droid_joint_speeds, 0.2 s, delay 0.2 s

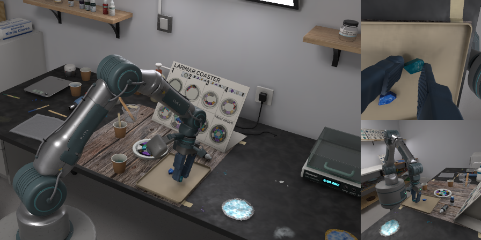R joints 38 37 96 -2 61 -95, 432 -329 41, -21 13 -97, -82 52 25, 26. Torso joints 45. Base. Camera -878 -606 1034, 85 18 -49, 24 -97 5

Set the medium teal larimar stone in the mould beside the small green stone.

[-0.44, -0.05, 0.03, 0.15, -0.34, 1.40, 0.74, 0.000, 0.000, 0.000, 0.00]
